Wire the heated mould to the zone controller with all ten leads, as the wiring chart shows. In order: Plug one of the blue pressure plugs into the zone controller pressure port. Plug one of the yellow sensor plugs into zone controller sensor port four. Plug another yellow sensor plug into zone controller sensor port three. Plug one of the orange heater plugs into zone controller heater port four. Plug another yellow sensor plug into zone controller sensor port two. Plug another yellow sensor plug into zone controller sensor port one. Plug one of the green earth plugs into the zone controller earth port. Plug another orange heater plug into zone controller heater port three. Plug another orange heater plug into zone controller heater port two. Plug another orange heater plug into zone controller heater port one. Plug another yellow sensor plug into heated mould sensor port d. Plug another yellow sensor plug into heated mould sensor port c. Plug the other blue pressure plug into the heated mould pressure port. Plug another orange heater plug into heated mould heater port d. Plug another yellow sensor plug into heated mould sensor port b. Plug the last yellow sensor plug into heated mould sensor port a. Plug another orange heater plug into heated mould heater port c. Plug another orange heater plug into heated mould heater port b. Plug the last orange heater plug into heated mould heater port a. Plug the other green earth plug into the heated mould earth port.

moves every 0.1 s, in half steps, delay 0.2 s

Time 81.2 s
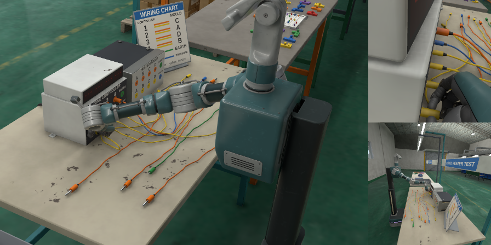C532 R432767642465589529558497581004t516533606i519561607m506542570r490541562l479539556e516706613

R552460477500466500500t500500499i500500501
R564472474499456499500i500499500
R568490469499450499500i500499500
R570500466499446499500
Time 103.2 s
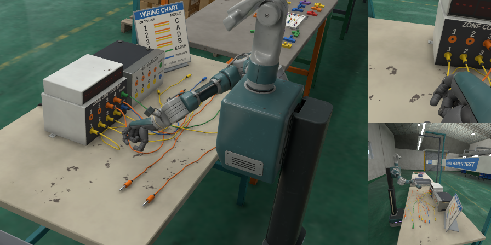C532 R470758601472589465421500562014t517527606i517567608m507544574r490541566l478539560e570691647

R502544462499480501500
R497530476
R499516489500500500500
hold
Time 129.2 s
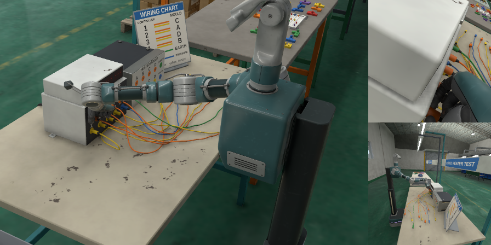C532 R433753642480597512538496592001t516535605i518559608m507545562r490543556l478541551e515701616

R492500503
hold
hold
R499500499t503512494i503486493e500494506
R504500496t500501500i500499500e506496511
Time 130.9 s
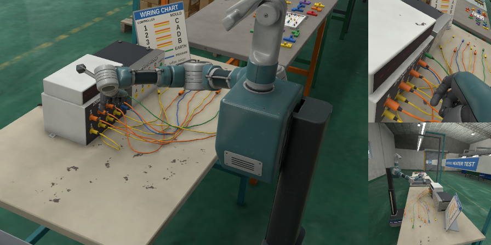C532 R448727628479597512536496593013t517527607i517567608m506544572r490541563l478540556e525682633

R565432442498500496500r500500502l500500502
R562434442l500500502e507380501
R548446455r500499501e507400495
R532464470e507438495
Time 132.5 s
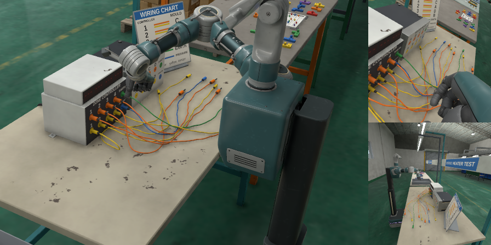C532 R469705615480597511536497593013t517527607i517567608m506543574r490540566l478539559e529649641

B498468507
B498464508
B498461508
B497457509
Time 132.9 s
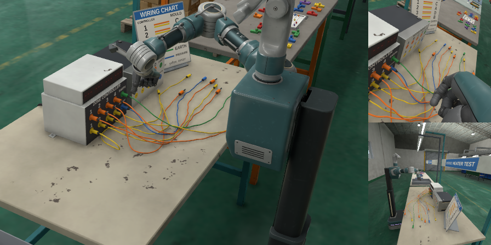C532 R474705625479597511534497594013t517527607i517567608m506543574r490540566l478539559e533649652

B497455510
B498452510
B498450510
B497448511
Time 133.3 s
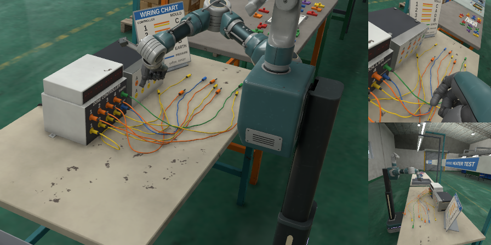C532 R480705639479597510532497595013t517527607i517567608m506543574r490540566l478539559e539649668

B497447512
B497445512
B497445512
B497445512
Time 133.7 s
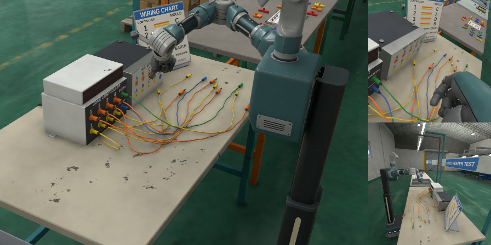C532 R487705657479597510528497596013t517527607i517567608m506543574r490540566l478539559e544649687

B497445511
B497445511
B497446511
B498447512
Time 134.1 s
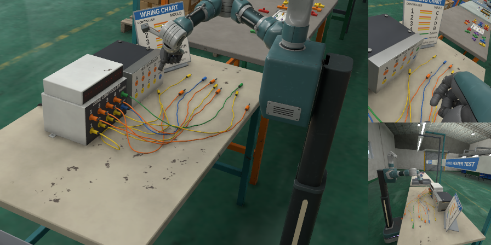C532 R493706675479597509525497597013t517527607i517567608m506543574r490540566l478539559e550649707

B498449511
B497451511
B497454510
B497457509
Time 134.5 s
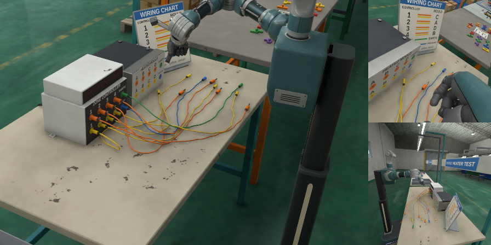C532 R499706692478597508522497598013t517527607i517567608m506543574r490540566l478539559e554649726

B498460508
B498463508
B498466508
B498470507
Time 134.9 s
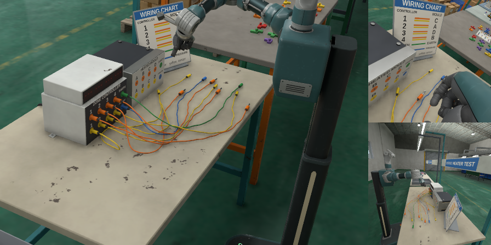C532 R503705706478597508519497598013t517527607i517567608m506543574r490540566l478539559e557649741

B499474505
B499479504
B499483503
B499488503
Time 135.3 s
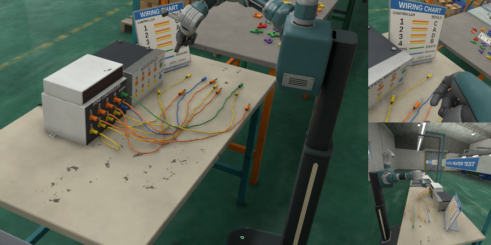C532 R505706715478597507517497598013t517527607i517567608m506543574r490540566l478539559e559649751

B500493502
hold
hold
hold
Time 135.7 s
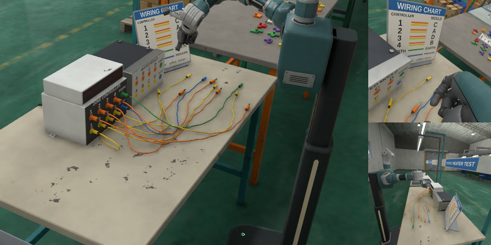C532 R506706717478597507517497599013t517527607i517567608m506543574r490540566l478539559e559649754

hold
hold
hold
R501500496
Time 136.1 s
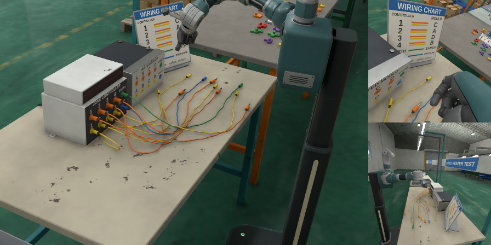C532 R506706717478597507517497599013t517527607i517567608m506543574r490540566l478539559e559649754

R498504493497498500500
R495512490494494500500
R494518489490492502500
R492524485487490502500
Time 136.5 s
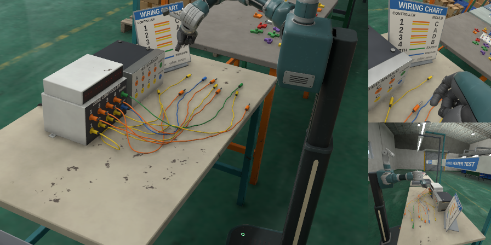C532 R505707716478597505515499599013t517527607i517567608m506543574r490540566l478539559e559650754

R488528481485488502500
R485532478482484503500
R484536475479482506500e511536515
R483540471478480507500e514540518
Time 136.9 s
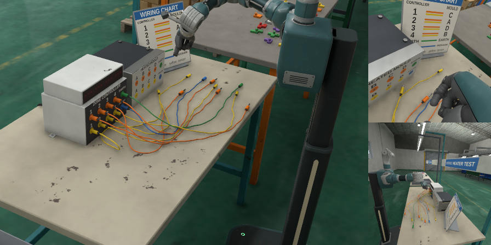C532 R502713713477597492506510599013t517527607i517567608m506543574r490540566l478539559e561654756

R481540470476478508500e518544522
R478538467474474511500e521544521
R478536464472472513500
R478534464474470517500e528544522
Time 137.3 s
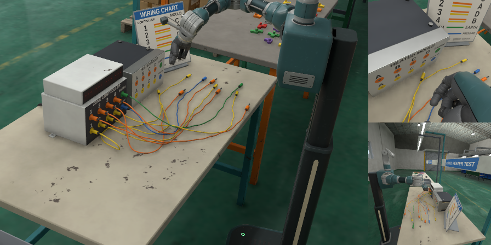C532 R497722706474592471488527596013t517527607i517567608m506543574r490540566l478539559e564663760

R477526466476468521500e533546524
R477518466477466525500e534544522
R473508468481464531500e534540519
R471498469487460539500e535538518
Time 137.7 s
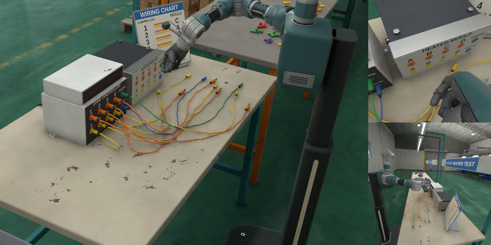C532 R491728699471581448462540583013t517527607i517567608m506543574r490540566l478539559e570672764

R468480469494458546500
R470464468502452552500
R474446463509446562500
R482434457520442568500e521498513
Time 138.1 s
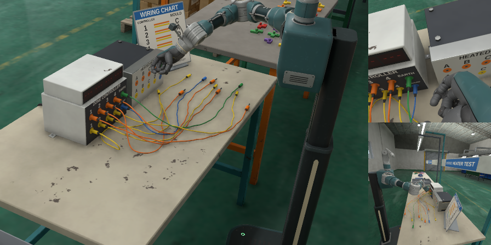C532 R484724692467568435427525563013t517527607i517567608m506543574r490540566l479539559e576678767

R493426451530440572500e512484511
R505426443537438573500e505480507
R522436439542436570500e503480505
R536450438548434567500e503478505
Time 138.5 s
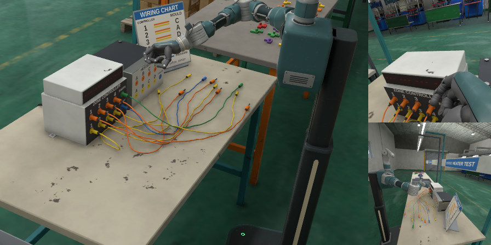C532 R481709682463564433407472524013t517527607i517567608m506543574r490540566l479539559e578676769

R548468443551434564500e502476504
R558488450555432562500e502476504
R564508461559432557500
R568524475561432554500
